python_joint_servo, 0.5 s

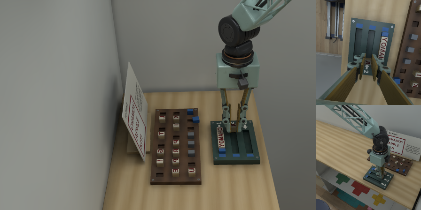R joints -39 42 99 0 39 39, 648 505 946, -1 0 -100, 0 100 0, 19. Torso joints 144. Base. Camera -440 648 1850, 80 7 -60, 4 -100 -6
arm.servo_j([-0.684, 0.738, 1.728, 0.005, 0.680, 0.682])
arm.gripper.move(0.019)
torso.move(0.144)
base.move(0.000, 0.000, 0.000)

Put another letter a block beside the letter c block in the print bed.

arm.servo_j([-0.682, 0.753, 1.727, 0.006, 0.666, 0.680])
arm.gripper.move(0.011)
